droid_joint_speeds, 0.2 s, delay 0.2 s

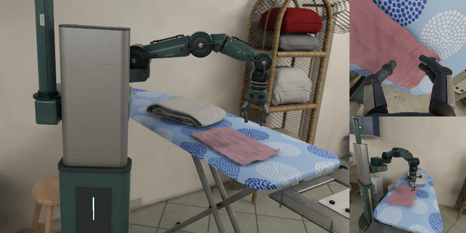R joints 54 43 65 45 1 70 18, 96 -566 999, 1 0 -100, -41 -91 0, 43, tips 0 -29 122, 10 28 123, -10 28 123. Torso joints 788. Camera -1167 -163 1385, 95 -8 -29, -6 -100 6

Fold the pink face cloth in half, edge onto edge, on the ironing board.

[0.64, -0.40, 0.43, -0.43, 0.22, -0.15, 0.71, 0.59, 0.000, 0.000, 0.000, 0.000, 0.000, 0.000, 0.000, 0.000, 0.000, 0.000]
